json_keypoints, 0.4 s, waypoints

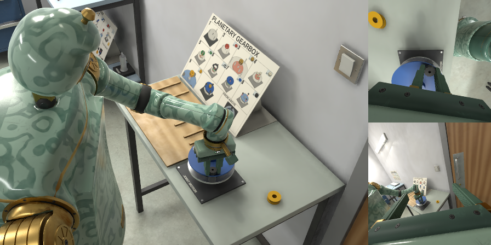R 413 -331 1319, 39 92 -7, 92 -39 -6, 110. L 402 211 908, -1 1 -100, -98 -20 1, 24. Base. Camera 256 -589 1867, 5 73 -69, 100 -7 0
{"right": {"points": [366.6, -441.4, 1327.1, 353.4, -305.7, 1322.5, 472.8, -356.6, 1315.0]}, "left": {"points": [403.0, 210.2, 1028.1, 380.3, 206.7, 908.2, 423.8, 215.4, 907.9]}, "base": [0.0, 0.0, 0.000]}

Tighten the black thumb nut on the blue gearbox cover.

{"right": {"points": [367.5, -441.9, 1326.5, 354.3, -306.2, 1322.0, 473.7, -357.1, 1314.4]}, "left": {"points": [404.8, 209.8, 1028.5, 378.7, 199.2, 908.7, 428.9, 220.2, 908.2]}, "base": [0.1, 0.0, 0.000]}
